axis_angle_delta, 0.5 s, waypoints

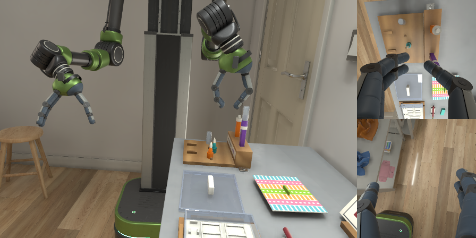R 582 -285 74, 54 13 -83, 19 -98 -3, 126, tips 0 -75 146, 12 74 147, -12 74 147. L 628 198 166, -2 -3 -100, 20 98 -3, 25, tips 0 21 146, 12 -20 147, -12 -21 147. Base. Camera 1399 35 330, -96 3 -28, 1 100 6

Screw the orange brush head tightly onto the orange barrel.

right position: 0.0 0.0 0.0
left position: 4.0 -4.5 -6.6; rotation: -0.63 -0.50 -0.59 1.5; gripper: 2.5; thumb: 0.0 0.0 0.0; index: 0.0 0.0 0.0; middle: 0.0 0.0 0.0
base: 0.0 0.0 0.0
